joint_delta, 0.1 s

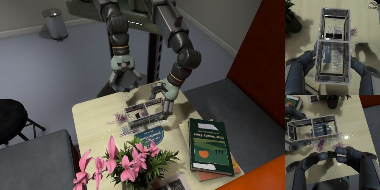R joints -43 88 184 -3 -65 98, 566 302 910, 31 24 -92, 58 -81 -1, 17, tips 0 -19 130, 12 14 130, -12 16 131. L joints 36 83 144 25 -80 3, 571 429 857, 29 -31 -91, -73 -69 0, 63, tips 0 41 146, 12 -39 147, -12 -39 146. Torso joints 642. Camera 1005 543 1428, -63 -25 -74, -38 92 1

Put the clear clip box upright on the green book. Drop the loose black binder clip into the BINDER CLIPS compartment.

R516504545549512366484t500503499i500499500m500496499 L500500499501500500485t500479496i500516497m500517498
